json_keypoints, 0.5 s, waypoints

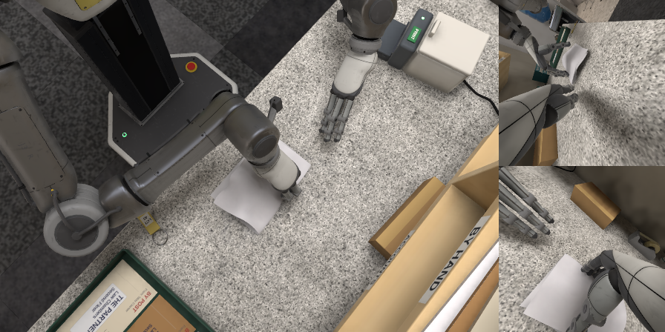R 521 -50 44, -31 -2 -95, 95 6 -31, 104, tips 9 -10 133, 25 111 135, 6 113 135, -11 113 131. L 568 203 37, 48 7 -87, -4 100 6, 38, tips 31 -105 101, 28 -152 108, 5 -165 110, -19 -157 105. Camera 623 -233 953, -15 17 -97, 75 66 -1
{"right": {"points": [557.8, -47.4, 158.4, 462.3, -54.0, 63.3, 579.8, -46.0, 25.2], "thumb": [8.8, -10.0, 132.9], "index": [25.0, 111.2, 135.2], "middle": [6.4, 113.1, 135.3], "ring": [-11.3, 113.2, 130.9]}, "left": {"points": [509.9, 195.1, 142.1, 566.7, 232.0, 38.9, 568.8, 174.3, 35.6], "thumb": [30.5, -104.9, 100.7], "index": [28.4, -152.2, 108.2], "middle": [4.9, -165.5, 110.1], "ring": [-19.0, -156.8, 105.1]}}

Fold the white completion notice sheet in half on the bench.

{"right": {"points": [561.1, -46.6, 151.6, 465.7, -53.1, 56.3, 583.1, -45.2, 18.4], "thumb": [9.0, -9.9, 132.9], "index": [25.3, 112.2, 135.0], "middle": [6.6, 113.7, 135.3], "ring": [-11.3, 112.4, 131.3]}, "left": {"points": [506.6, 195.5, 142.1, 563.3, 232.4, 38.9, 565.5, 174.7, 35.6], "thumb": [30.2, -104.9, 100.7], "index": [29.2, -155.0, 104.7], "middle": [5.2, -165.9, 110.2], "ring": [-19.1, -156.7, 105.2]}}
